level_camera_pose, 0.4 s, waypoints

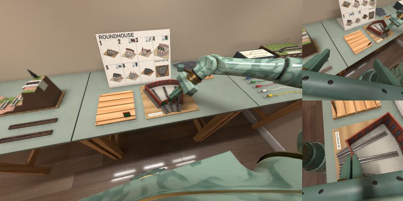R 109 400 340, -60 79 -12, -19 0 98, 3. L -404 152 95, 39 64 66, 86 1 -51, 110. Base. Camera 475, 0 79 61, 100 0 0
R527600335440579488481500598003 L399538274539564566586501449110 B500500500

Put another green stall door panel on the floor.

R527605335440579488481501598000
